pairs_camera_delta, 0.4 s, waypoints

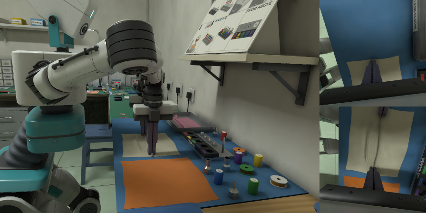R -29 157 741, -4 98 21, 98 -1 22, 2. L -70 114 927, -4 98 22, 98 -1 22, 2. Base. Camera 326, 4 -98 -21

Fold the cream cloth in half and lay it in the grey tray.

R: position x=+1 y=-21 z=-5 rotation rx=+0.1 ry=+0.0 rz=+0.1 grip=-1 | L: position x=+0 y=-21 z=-5 rotation rx=-0.1 ry=+0.0 rz=+0.2 grip=+1 | base forward=+0 left=+0 turn_left=+0.0
